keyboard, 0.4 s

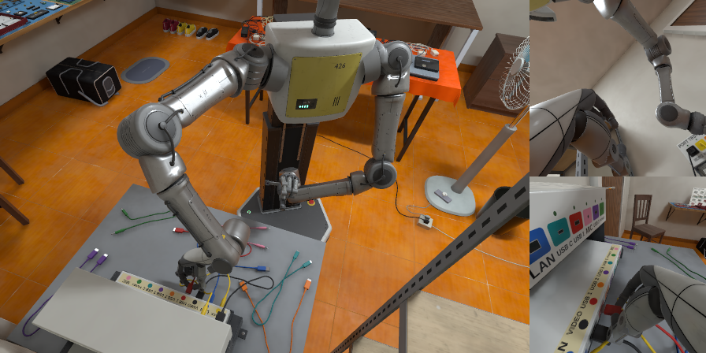R -176 869 312, -10 88 -46, -91 11 40, 2, tips 18 38 121, 19 64 124, 7 49 68, -11 46 60. L 90 760 540, -14 0 -99, 0 100 0, 16, tips 16 -28 122, 17 -74 124, 6 -47 80, -11 -43 71. Base. Camera 923, 3 76 65, 100 -4 0

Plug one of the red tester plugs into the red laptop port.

R> d2 w4 k1 q2 l3 x2 thumb 1 7 -5 index 2 -6 -7 L> s1 x1
